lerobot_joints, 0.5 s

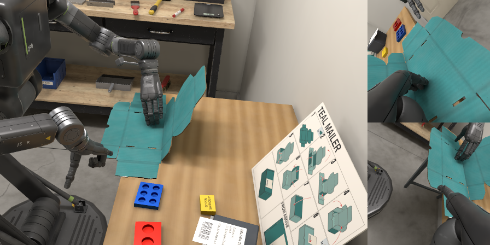R joints 14 81 -36 129 79 -53 -29, 280 -281 885, -2 -17 -98, 36 92 -17, 96, tips 17 -31 114, 27 143 97, 4 155 100, -10 37 59, -21 38 54. L joints 36 32 -45 106 59 -77 -41, 418 89 872, 19 12 -98, -7 99 11, 96, tips 15 12 123, 21 -106 124, 4 -103 125, -12 -107 122, -28 -103 103. Torso joints 341. Base. Camera 536 -1087 1637, 0 83 -56, 100 5 8
{"right_j1.pos": 13.6, "right_j2.pos": 80.7, "right_j3.pos": -36.1, "right_j4.pos": 129.1, "right_j5.pos": 79.0, "right_j6.pos": -53.0, "right_j7.pos": -28.8, "right_grip.pos": 100, "right_thumb_x.pos": 17.3, "right_thumb_y.pos": -31.3, "right_thumb_z.pos": 113.7, "right_index_x.pos": 26.5, "right_index_y.pos": 143.4, "right_index_z.pos": 96.8, "right_middle_x.pos": 4.0, "right_middle_y.pos": 155.3, "right_middle_z.pos": 100.1, "right_ring_x.pos": -10.1, "right_ring_y.pos": 37.4, "right_ring_z.pos": 58.7, "right_little_x.pos": -21.5, "right_little_y.pos": 37.6, "right_little_z.pos": 54.4, "left_j1.pos": 35.9, "left_j2.pos": 31.6, "left_j3.pos": -44.7, "left_j4.pos": 106.4, "left_j5.pos": 59.1, "left_j6.pos": -77.0, "left_j7.pos": -40.6, "left_grip.pos": 100, "left_thumb_x.pos": 15.0, "left_thumb_y.pos": 12.1, "left_thumb_z.pos": 123.1, "left_index_x.pos": 20.9, "left_index_y.pos": -105.5, "left_index_z.pos": 124.3, "left_middle_x.pos": 3.9, "left_middle_y.pos": -102.8, "left_middle_z.pos": 125.1, "left_ring_x.pos": -12.4, "left_ring_y.pos": -106.7, "left_ring_z.pos": 121.7, "left_little_x.pos": -27.7, "left_little_y.pos": -102.6, "left_little_z.pos": 103.2, "t1.pos": 341.5, "forward.pos": 0.0, "left.pos": 0.0, "turn_left.pos": 0.0}

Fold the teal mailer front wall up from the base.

{"right_j1.pos": -5.1, "right_j2.pos": 83.0, "right_j3.pos": -47.3, "right_j4.pos": 135.8, "right_j5.pos": 47.6, "right_j6.pos": -20.0, "right_j7.pos": -7.6, "right_grip.pos": 100, "right_thumb_x.pos": 17.1, "right_thumb_y.pos": -31.7, "right_thumb_z.pos": 114.5, "right_index_x.pos": 26.4, "right_index_y.pos": 143.3, "right_index_z.pos": 97.0, "right_middle_x.pos": 4.0, "right_middle_y.pos": 155.2, "right_middle_z.pos": 99.7, "right_ring_x.pos": -10.3, "right_ring_y.pos": 37.5, "right_ring_z.pos": 58.8, "right_little_x.pos": -20.7, "right_little_y.pos": 37.6, "right_little_z.pos": 54.4, "left_j1.pos": 36.4, "left_j2.pos": 30.7, "left_j3.pos": -46.3, "left_j4.pos": 104.9, "left_j5.pos": 57.3, "left_j6.pos": -78.3, "left_j7.pos": -40.1, "left_grip.pos": 100, "left_thumb_x.pos": 15.0, "left_thumb_y.pos": 12.0, "left_thumb_z.pos": 123.1, "left_index_x.pos": 21.5, "left_index_y.pos": -108.7, "left_index_z.pos": 122.9, "left_middle_x.pos": 4.0, "left_middle_y.pos": -112.9, "left_middle_z.pos": 124.9, "left_ring_x.pos": -12.1, "left_ring_y.pos": -107.0, "left_ring_z.pos": 121.7, "left_little_x.pos": -27.4, "left_little_y.pos": -103.9, "left_little_z.pos": 102.5, "t1.pos": 340.9, "forward.pos": 0.0, "left.pos": 0.1, "turn_left.pos": 0.0}
